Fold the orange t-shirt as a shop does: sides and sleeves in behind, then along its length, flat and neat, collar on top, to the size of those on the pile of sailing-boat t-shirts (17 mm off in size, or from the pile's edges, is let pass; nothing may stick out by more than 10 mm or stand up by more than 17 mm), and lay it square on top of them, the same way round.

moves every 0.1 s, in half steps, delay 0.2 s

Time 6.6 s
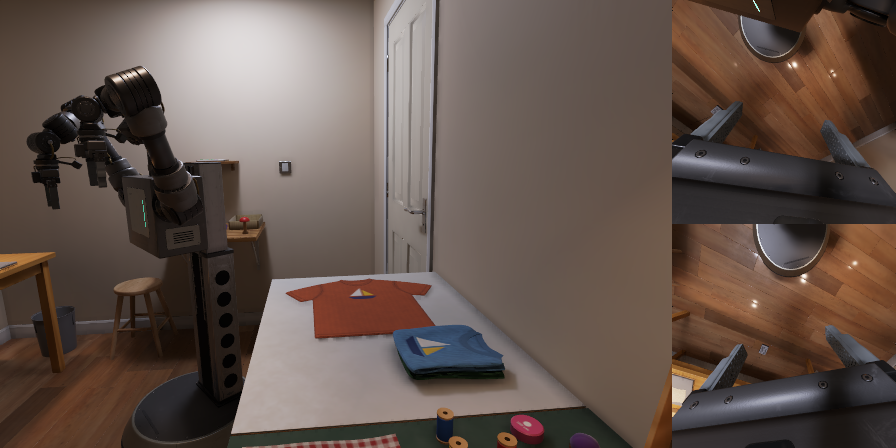C511 R252540566500600500570500428110e242452631 L319520527500600500570500428110e374459491

B512501536
B514501541
L500500498 B516501544
R500500498 B517501548
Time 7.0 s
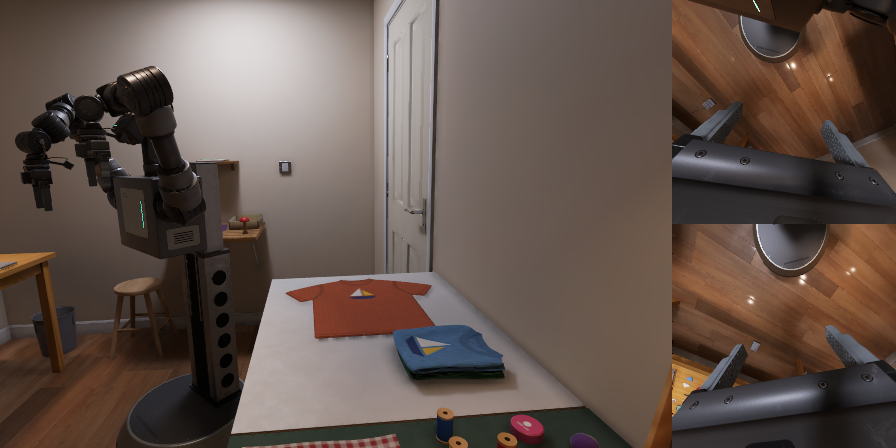C511 R253540553500600500577500436110e236452616 L324520522500600500577500436110e382459492

B518501552
B520501556
L502500500 B521501559
B522501563
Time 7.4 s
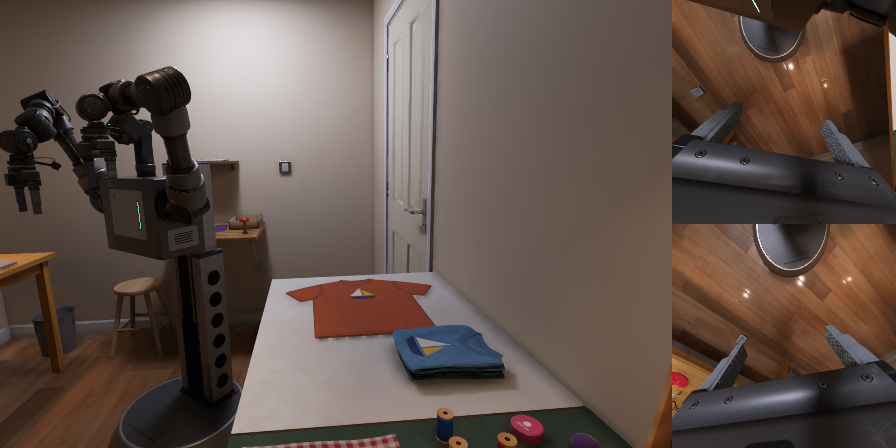C511 R257540534500600500586500449110e230452594 L332520514500600500586500449110e394459494

B523502567
B524502570
R502500498 B525502572
B526502574
